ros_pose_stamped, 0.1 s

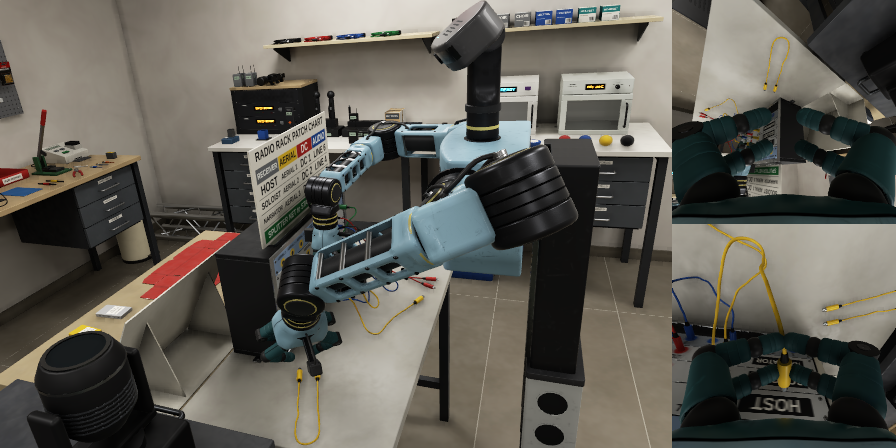R 416 -23 1010, 3 1 -100, -16 99 0, 0, tips 19 -6 107, 19 6 107, -19 12 108, -19 -12 108. L 315 364 1085, 34 -43 -84, 79 61 0, 21, tips 19 18 109, 19 -19 109, -19 -19 109, -19 19 109. Base. Camera -38 997 1607, 35 -85 -38, -93 -35 -8
right_pose: {position: {x: 0.4159, y: -0.0229, z: 1.0098}, orientation: {x: -0.078, y: 0.997, z: 0.003, w: 0.016}}
right_gripper: {position: 0.0000}
right_thumb: {thumb_x: 0.0186, thumb_y: -0.0059, thumb_z: 0.1074}
right_index: {index_x: 0.0186, index_y: 0.0065, index_z: 0.1073}
right_middle: {middle_x: -0.0186, middle_y: 0.0120, middle_z: 0.1076}
right_ring: {ring_x: -0.0186, ring_y: -0.0117, ring_z: 0.1078}
left_pose: {position: {x: 0.3154, y: 0.3639, z: 1.0855}, orientation: {x: 0.422, y: 0.861, z: -0.123, w: 0.257}}
left_gripper: {position: 0.0208}
left_thumb: {thumb_x: 0.0186, thumb_y: 0.0184, thumb_z: 0.1091}
left_index: {index_x: 0.0186, index_y: -0.0186, index_z: 0.1088}
left_middle: {middle_x: -0.0186, middle_y: -0.0188, middle_z: 0.1089}
left_ring: {ring_x: -0.0186, ring_y: 0.0187, ring_z: 0.1087}
base: {forward: 0.0000, left: 0.0000, turn_left: 0.000}

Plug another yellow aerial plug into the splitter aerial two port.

right_pose: {position: {x: 0.4424, y: -0.0385, z: 1.0353}, orientation: {x: 0.000, y: 1.000, z: -0.002, w: 0.019}}
right_gripper: {position: 0.0001}
right_thumb: {thumb_x: 0.0187, thumb_y: 0.0008, thumb_z: 0.1029}
right_index: {index_x: 0.0186, index_y: -0.0033, index_z: 0.0993}
right_middle: {middle_x: -0.0186, middle_y: 0.0008, middle_z: 0.0996}
right_ring: {ring_x: -0.0186, ring_y: -0.0007, ring_z: 0.1005}
left_pose: {position: {x: 0.3154, y: 0.3640, z: 1.0855}, orientation: {x: 0.422, y: 0.861, z: -0.123, w: 0.256}}
left_gripper: {position: 0.0205}
left_thumb: {thumb_x: 0.0186, thumb_y: 0.0182, thumb_z: 0.1090}
left_middle: {middle_x: -0.0186, middle_y: -0.0181, middle_z: 0.1087}
left_ring: {ring_x: -0.0186, ring_y: 0.0187, ring_z: 0.1086}
